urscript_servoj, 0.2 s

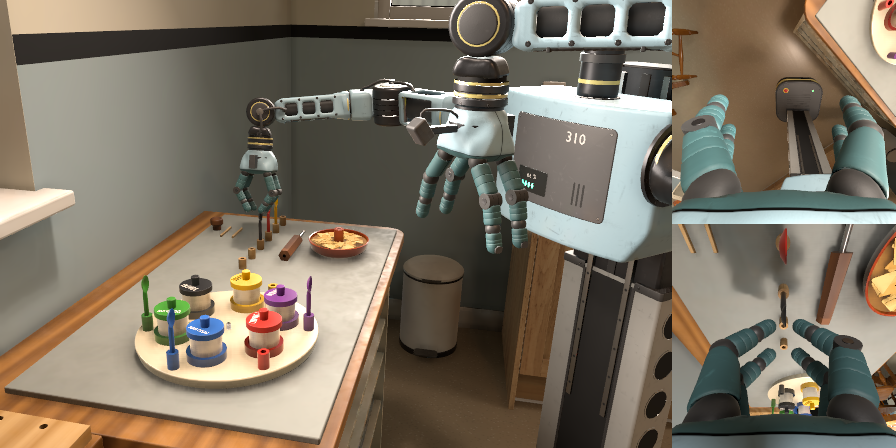R joints 85 90 -91 65 -76 82 13, 391 -632 127, 13 16 -98, -77 64 0, 16, tips 19 -16 131, 19 17 131, -19 16 131, -19 -17 131. L joints 143 37 -119 105 -50 87 -34, 411 139 335, 0 0 -100, 0 -100 0, 112, tips 19 66 131, 19 -66 131, -19 -66 131, -19 66 131. Torso joints 667. Base. Camera 864 659 561, -44 -83 -33, -89 46 2
servoj([1.4771, 1.5690, -1.5814, 1.1275, -1.3236, 1.4259, 0.2249]) # right
rq_move(218) # right
set_thumb([0.019, -0.016, 0.131]) # right
set_index([0.019, 0.017, 0.131]) # right
set_middle([-0.019, 0.016, 0.131]) # right
set_ring([-0.019, -0.017, 0.131]) # right
servoj([2.4931, 0.6486, -2.0823, 1.8406, -0.8685, 1.5216, -0.5882]) # left
rq_move(0) # left
set_thumb([0.019, 0.066, 0.131]) # left
set_index([0.019, -0.066, 0.131]) # left
set_middle([-0.019, -0.066, 0.131]) # left
set_ring([-0.019, 0.066, 0.131]) # left
set_torso([0.667])
set_base([0.000, 0.000, 0.0000])

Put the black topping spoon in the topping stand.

servoj([1.4426, 1.5613, -1.6054, 1.1168, -1.2962, 1.3745, 0.2079]) # right
rq_move(239) # right
set_thumb([0.019, -0.011, 0.131]) # right
set_index([0.019, 0.013, 0.131]) # right
set_middle([-0.019, 0.011, 0.131]) # right
set_ring([-0.019, -0.014, 0.131]) # right
